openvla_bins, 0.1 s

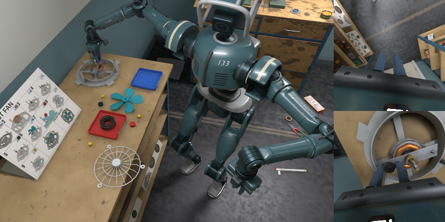R -416 -320 1620, 1 66 75, -18 74 -65, 34. L 258 279 969, 2 66 75, 60 60 -53, 20. Base. Camera 1065, -2 -66 -75

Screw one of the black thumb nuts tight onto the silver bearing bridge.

128 128 128 128 128 128 0 128 128 128 128 128 128 46 128 128 128
